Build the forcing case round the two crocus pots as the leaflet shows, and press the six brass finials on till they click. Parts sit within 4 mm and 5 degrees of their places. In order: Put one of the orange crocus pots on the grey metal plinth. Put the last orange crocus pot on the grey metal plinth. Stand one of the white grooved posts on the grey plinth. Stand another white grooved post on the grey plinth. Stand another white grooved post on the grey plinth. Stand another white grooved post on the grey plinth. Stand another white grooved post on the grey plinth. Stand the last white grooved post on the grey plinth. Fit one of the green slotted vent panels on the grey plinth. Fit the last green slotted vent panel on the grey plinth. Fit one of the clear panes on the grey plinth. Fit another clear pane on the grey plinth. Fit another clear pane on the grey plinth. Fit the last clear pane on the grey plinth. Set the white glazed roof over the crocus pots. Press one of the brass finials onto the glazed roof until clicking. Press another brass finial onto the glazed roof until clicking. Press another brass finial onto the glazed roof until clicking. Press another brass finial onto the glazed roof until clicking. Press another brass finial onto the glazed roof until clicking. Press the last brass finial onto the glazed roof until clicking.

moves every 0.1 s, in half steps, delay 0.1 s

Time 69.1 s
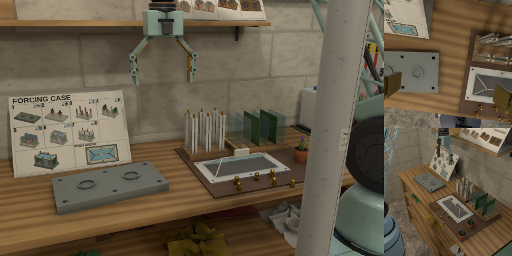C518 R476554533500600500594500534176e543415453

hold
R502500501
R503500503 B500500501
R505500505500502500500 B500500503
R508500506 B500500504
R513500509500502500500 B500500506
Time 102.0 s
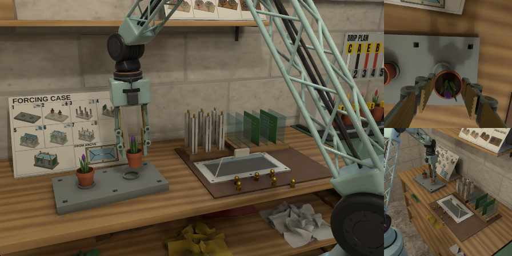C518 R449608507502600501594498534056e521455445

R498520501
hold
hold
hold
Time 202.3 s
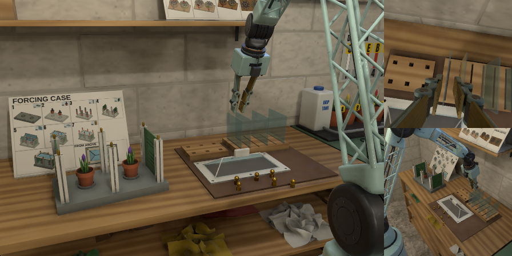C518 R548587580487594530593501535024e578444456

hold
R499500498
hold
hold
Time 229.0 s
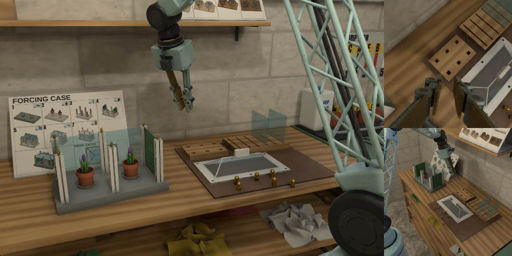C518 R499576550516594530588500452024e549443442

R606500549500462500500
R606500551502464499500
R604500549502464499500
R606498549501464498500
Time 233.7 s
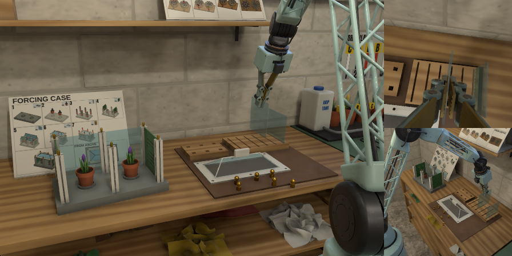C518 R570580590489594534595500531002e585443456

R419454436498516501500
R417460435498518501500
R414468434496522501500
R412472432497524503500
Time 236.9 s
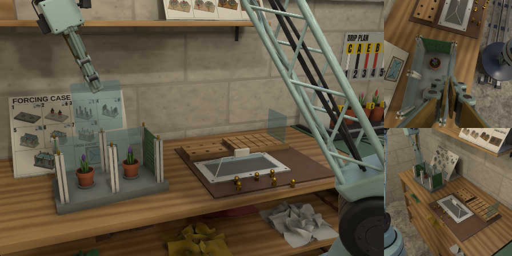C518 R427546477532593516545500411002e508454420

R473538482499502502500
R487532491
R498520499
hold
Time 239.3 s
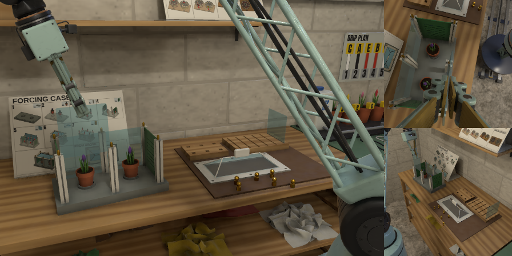C518 R422561473531594515544500410002e504457420

hold
R500512500
R500528500
R500550500
R500564500
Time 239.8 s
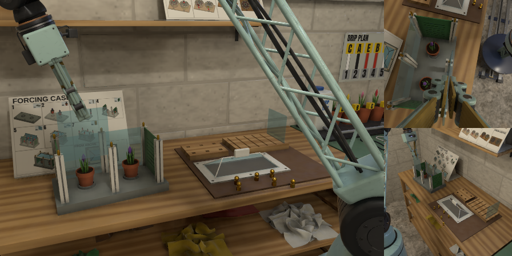C518 R422566473532594515544500410002e503458421

R500576500
R500578500
R500576500
R500572500
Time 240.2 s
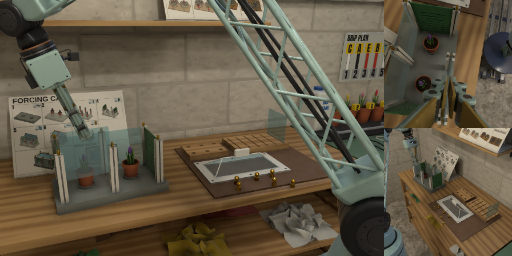C518 R422582473532593515544500410002e498461422

R500566500
R500554500
R500536500
R500522500
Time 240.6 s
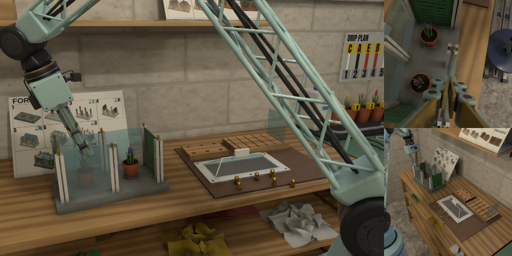C518 R422594473532594515544500410002e495464423

R500510500
hold
hold
R500502500500500500518
hold
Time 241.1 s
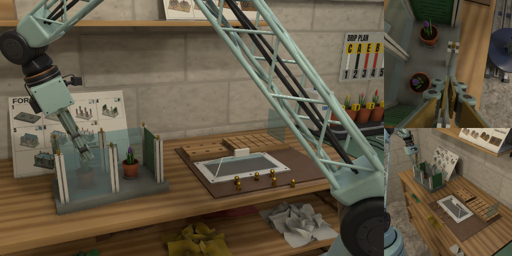C518 R422595473531594515544500410002e495464423

hold
hold
hold
hold
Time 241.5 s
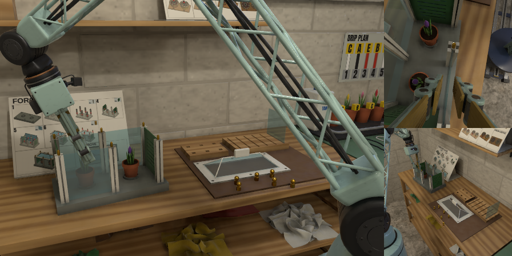C518 R422595473531594515544500410024e495464423

hold
hold
R500486500
R502470501
R514446507
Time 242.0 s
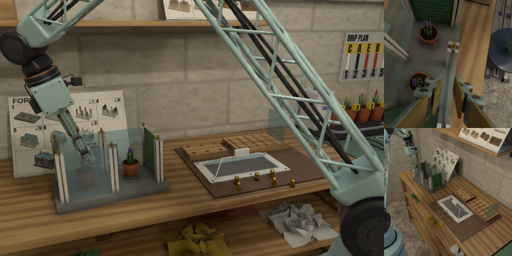C518 R422594473531594515544500410024e496463423

R527432516500498500500
R553430527500496500500
R572440539500494500500
R590456551499492498500
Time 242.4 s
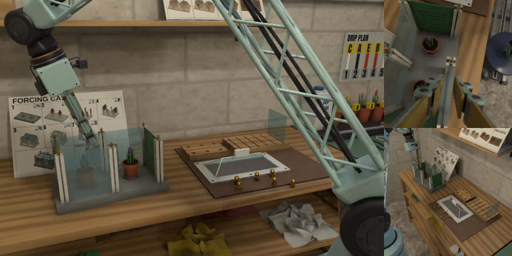C518 R430581477530594516546501411024e508455423

R597466555499488498500
R600478557499484498500
R602484558499480498500
R600490558501476498500
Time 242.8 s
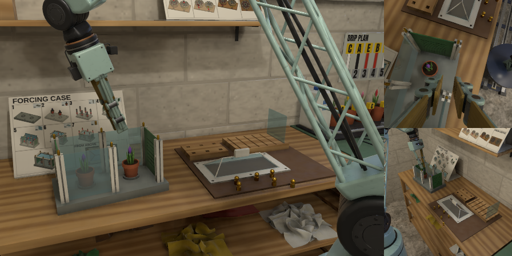C518 R450574489528594518555500416024e524447423

R601494560501474498500
R601496560501474498500
R599500563501472498500
R597500563501472498500
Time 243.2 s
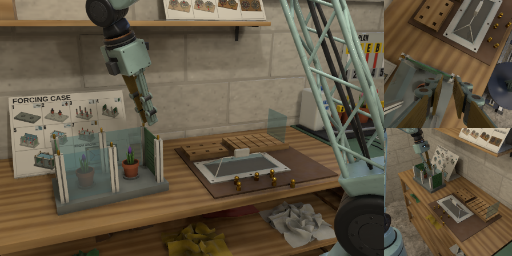C518 R471573501524594523569500428024e540440423

R598498565504472499500
R596500568504474499500
R596500568503472497500
R593502571501472498500
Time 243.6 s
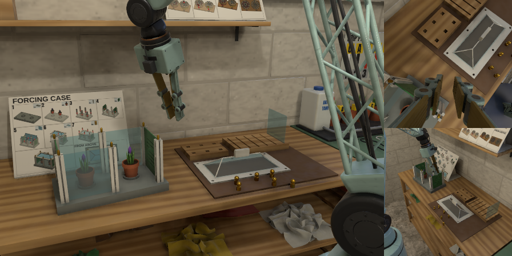C518 R491573515519594527582500443024e553436423

R594502573501472498500
R594500573504474499500
R592502573504474499500
R592500573504472499500
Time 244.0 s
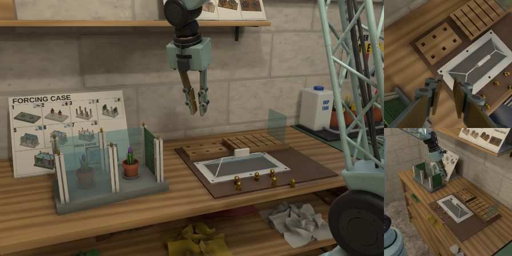C518 R510574530513594530592500460024e564434424

R590500576503472497500
R592502575503474497500
R592502575503474497500
R594502575503472497500
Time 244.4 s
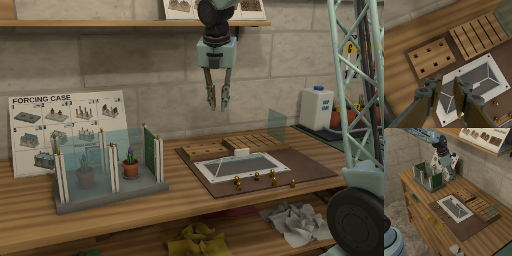C518 R529574545506595532598500480024e571434428

R594502573503472497500
R595502572503474497500
R597502570504474499500
R597502570504474499500
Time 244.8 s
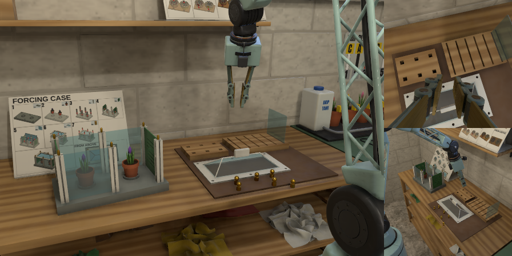C518 R548574559500595532600501500024e578435434

R597504570503474497500
R597508570503474497500
R599508569503476497500
R597510570503480497500
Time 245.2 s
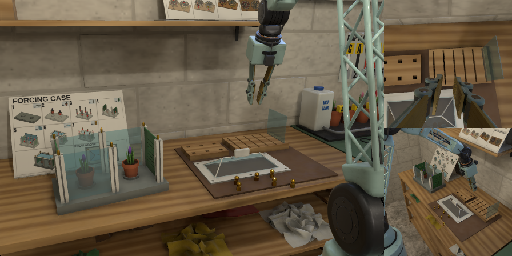C518 R568575573493594532598501520024e586438445

R594514568503482497500
R594522568503486497500
R589530570504490499500
R571542564504494499500
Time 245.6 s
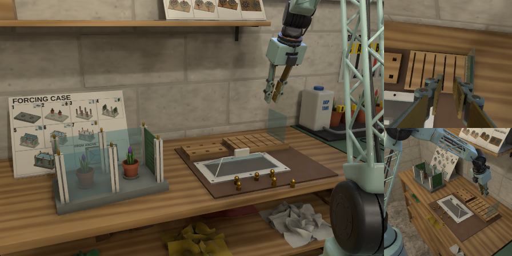C518 R588578587489594531595501532024e595444458

R554548554503496497500
R529546538
R508536521
R498518507
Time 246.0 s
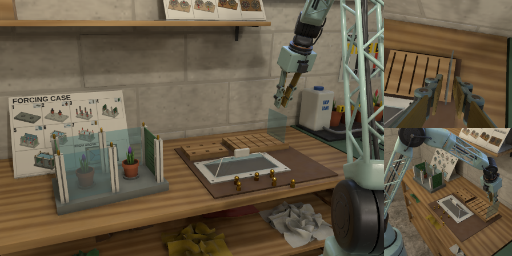C518 R598587597488594531594501535024e598450469

hold
hold
R499512502
R496524509
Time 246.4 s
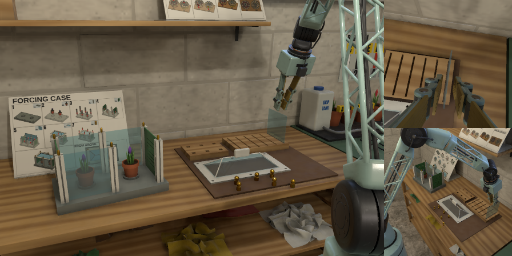C518 R597588598489594532594500535024e598450469

R494542516500502500500
R492552519
R493548514
R494532510502500501500
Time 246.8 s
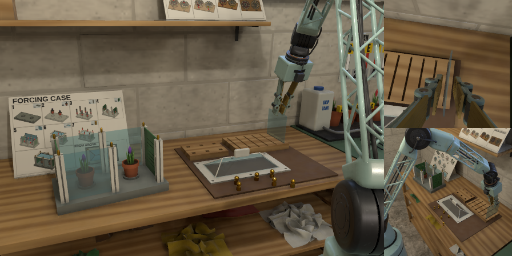C518 R596597601489594532594500534024e598454476

R497512505
hold
hold
hold
